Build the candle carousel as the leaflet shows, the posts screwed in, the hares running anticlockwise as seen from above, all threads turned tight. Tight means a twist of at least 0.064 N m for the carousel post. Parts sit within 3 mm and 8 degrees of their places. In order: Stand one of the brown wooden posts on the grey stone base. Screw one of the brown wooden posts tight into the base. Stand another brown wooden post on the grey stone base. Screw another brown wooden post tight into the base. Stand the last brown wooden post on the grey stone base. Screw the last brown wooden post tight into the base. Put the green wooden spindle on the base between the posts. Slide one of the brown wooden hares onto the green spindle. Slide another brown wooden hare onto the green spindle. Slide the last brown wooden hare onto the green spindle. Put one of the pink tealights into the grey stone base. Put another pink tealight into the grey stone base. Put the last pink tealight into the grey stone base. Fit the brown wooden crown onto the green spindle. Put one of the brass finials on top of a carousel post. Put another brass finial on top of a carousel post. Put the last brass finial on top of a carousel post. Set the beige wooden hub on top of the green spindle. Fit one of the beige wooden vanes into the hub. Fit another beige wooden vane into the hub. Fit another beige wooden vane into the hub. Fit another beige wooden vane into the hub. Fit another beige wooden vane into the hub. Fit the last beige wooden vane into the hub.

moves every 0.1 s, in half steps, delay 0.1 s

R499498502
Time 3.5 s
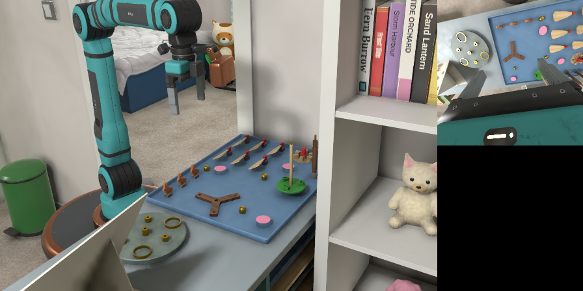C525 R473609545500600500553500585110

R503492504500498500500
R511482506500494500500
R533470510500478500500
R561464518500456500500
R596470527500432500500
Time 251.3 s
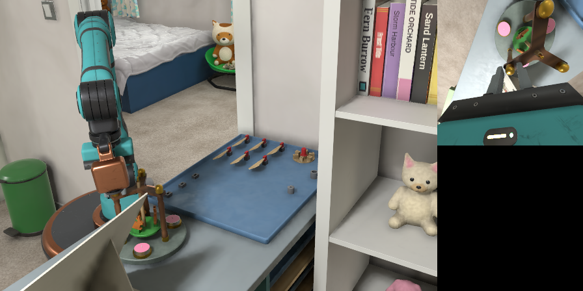C525 R430641491500600500598500520028

R500490504
R502482505
R511466513
R530450529500498500500
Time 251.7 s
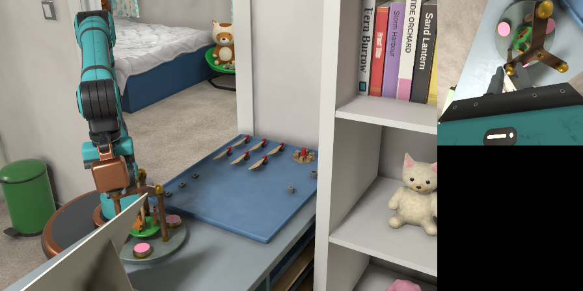C525 R430641491500600500598500520028

R558440553500494500500
R590444578498490499500
R614456597500488500500
R626470608500486500500
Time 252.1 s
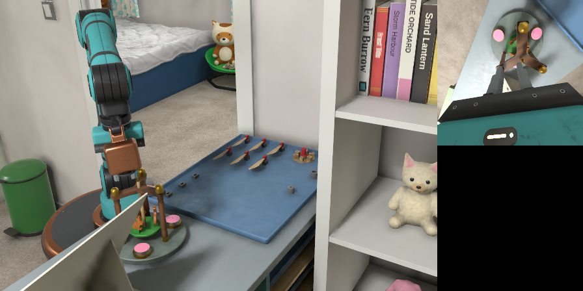C525 R436634496500600500598500521028

R631482613500486500500
R633490616501486498500
R633498616501488498500
R635502617501488498500
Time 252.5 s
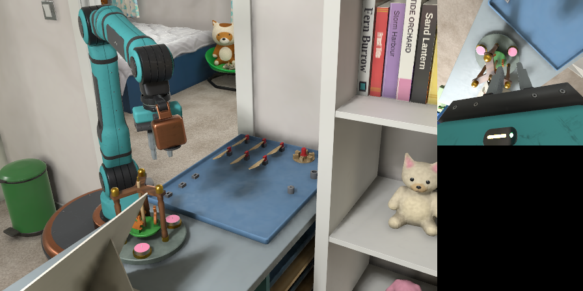C525 R459629515499600500595501530028

R636506616501488498506
R635508617501488498500
R633510616501488498500
R633514616501488498500
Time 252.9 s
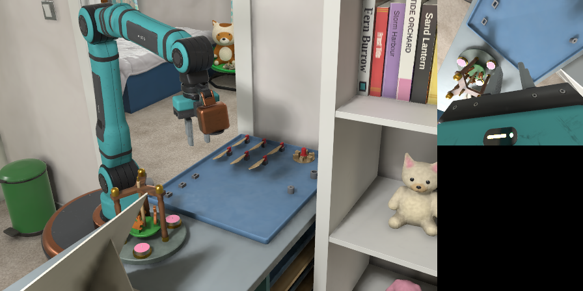C525 R482630534499600500593501537034

R634518615501488498500
R634522615501488498500
R634524615501490498500
R634528615501490498500
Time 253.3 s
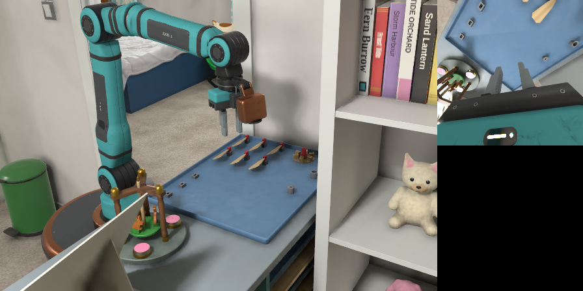C525 R504633553499600499590501543034

R634530615501488498500
R633536612501488498500
R632540611501488498500
R630546610501488498500
